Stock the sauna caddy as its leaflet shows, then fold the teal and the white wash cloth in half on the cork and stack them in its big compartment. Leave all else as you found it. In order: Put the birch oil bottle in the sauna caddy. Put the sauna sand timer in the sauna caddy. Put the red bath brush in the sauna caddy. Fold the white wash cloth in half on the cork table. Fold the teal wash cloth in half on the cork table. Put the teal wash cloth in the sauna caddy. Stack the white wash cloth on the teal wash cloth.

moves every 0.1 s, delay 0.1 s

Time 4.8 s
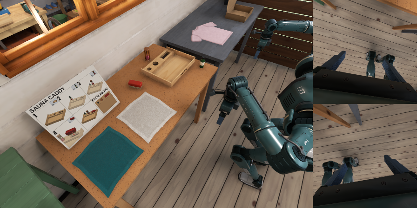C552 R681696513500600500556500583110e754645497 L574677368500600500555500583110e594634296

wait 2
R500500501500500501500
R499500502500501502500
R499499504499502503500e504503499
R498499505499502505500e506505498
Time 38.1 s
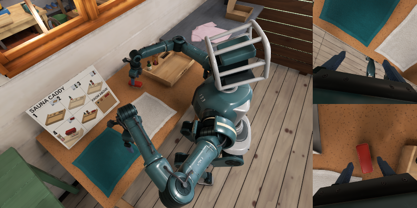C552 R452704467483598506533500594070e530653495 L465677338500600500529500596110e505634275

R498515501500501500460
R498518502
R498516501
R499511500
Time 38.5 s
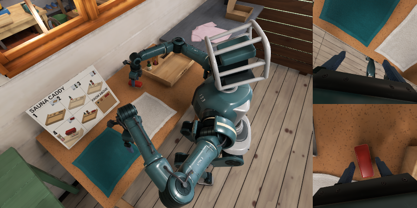C552 R451710468483598506534500594052e529656495 L465677338500600500529500596110e505634275

hold
R500500500
hold
hold
hold
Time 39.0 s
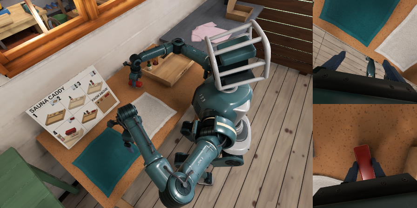C552 R451711468483598506534500594039e529657495 L465677338500600500529500596110e505634275

R500492500e500492499
R502483501500499500500
R512473502500497500500
R524469504500494500500
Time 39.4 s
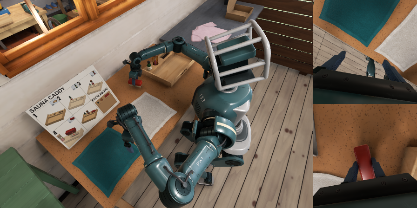C552 R453705468483598506532500595039e531653496 L465677338500600500529500596110e505634275

R536470507500491500500
R544475508500489499500
R547478510500487499500
R548479512500486499500e541494523
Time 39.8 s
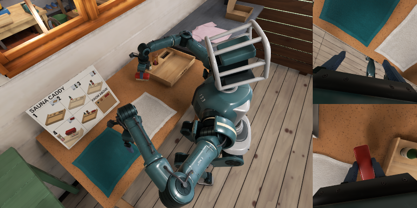C552 R471694471482598503516500599039e545650506 L465677338500600500529500596110e505634275

R547483518499485499500
R545486524499484500500
R541490531500483500500
R537494535500482499500
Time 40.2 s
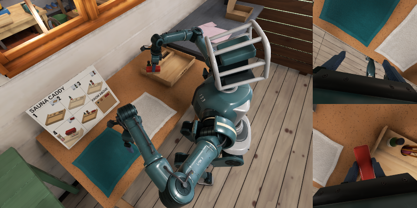C552 R490687481482598499493500600039e565651515 L465677338500600500529500596110e505634275

R534497539500482499500
R531499541500482499500
R529500542500482500500
R528501543500481500500
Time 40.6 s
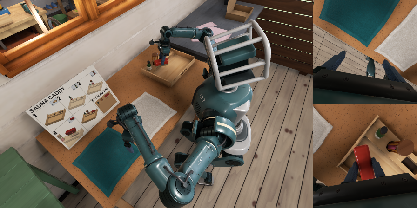C552 R504686498483598494466500594039e583656518 L465677338500600500529500596110e505634275

R525502545501482500500
R520503548501482500500
R513506550500483500500
R507508552500483500500
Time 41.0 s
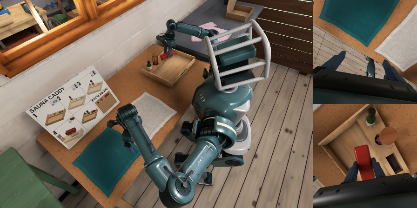C552 R513688519486598489443501582039e592659518 L465677338500600500529500596110e505634275

R499509552501485500500e489496500
R494510551501486500500
R492510549501487500500
R492512545501488500500
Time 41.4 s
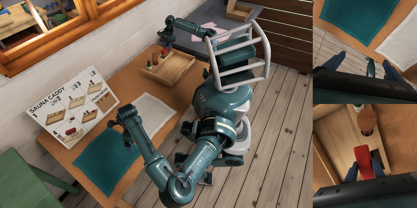C552 R512692541488598486427501568039e585657518 L465677338500600500529500596110e505634275

R493513531501492500500
R496514515501496500500
R498509505
R499503501
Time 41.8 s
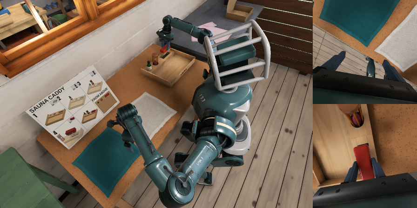C552 R511698550490598486421501562039e579658518 L465677338500600500529500596110e505634275

hold
hold
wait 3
R498505498
R497512498
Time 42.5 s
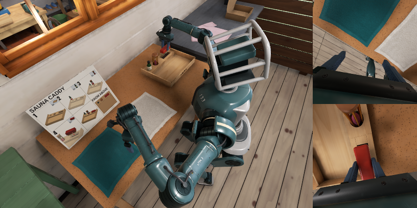C552 R511698549490598486422500562039e579658518 L465677338500600500529500596110e505634275

R499520499
R500524499
R500519500500500501500
R500511500
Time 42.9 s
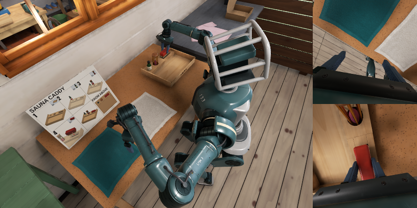C552 R510707549490598486421501562039e580661518 L465677338500600500529500596110e505634275

R500507500
R500507500
R500504500
hold
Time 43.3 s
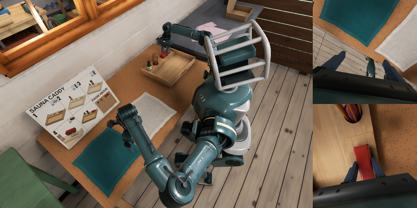C552 R510710549489598486421500562039e580661518 L465677338500600500529500596110e505634275

hold
R500502500500500499519
hold
R500501500500500500500
hold
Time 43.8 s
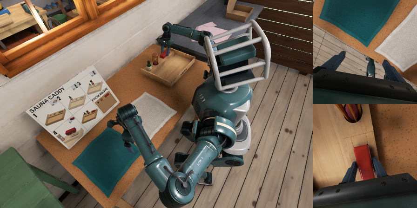C552 R510710549490598486421500562055e580661518 L465677338500600500529500596110e505634275

hold
hold
R500496500 L499501502500502500460
R501488501 L497503505500504500460
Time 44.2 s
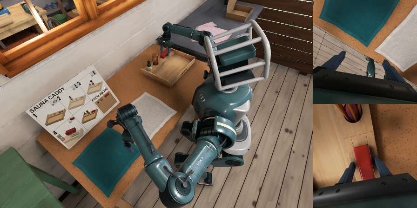C552 R510709549489598486421500562058e580661518 L465677338500600500530500596106e505634276

R501479495 L494505509500509500460
R500472483500500499500 L490508514500514499460
R500473469501500498478e509493500 L488510518500517499460
R499481457e512494500 L487511520501519499460
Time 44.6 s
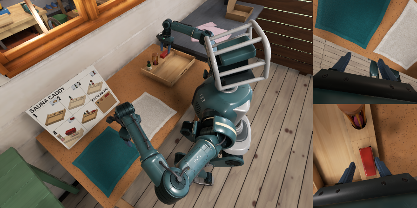C552 R510699542490599487422500562055e582659518 L461681344502600499547500588070e500633281

R498488450501500498500 L487511520501519500466
R496490447 L486512520500519500500
R493491447500500498500 L486511520500519500500
R491494448500501498500 L487511520501519500500e487498519
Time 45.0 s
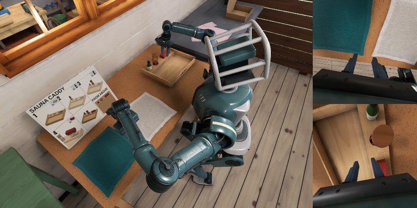C552 R508694520492599489422501562036e585658518 L456686353502600499570499571036e494633289

R487496449501500497500 L487511519501519499500
R484497449 L486511519500519499500
R481499450500500498500e474492497 L486511520500519500500
R480500451501501498500e467489494 L487511520500519500500
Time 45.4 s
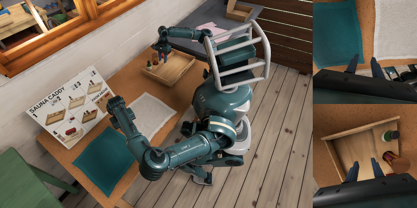C552 R501693498496599490422503562036e576656517 L450691361504600499588497548036e488633298

R479500451501500498500e464490492 L487511520501519500500
R479500451501500498500e463491490 L486511520501519500500
R478501451500500498500 L486511520500519500500
R477504452500500498500 L487512519500519499500
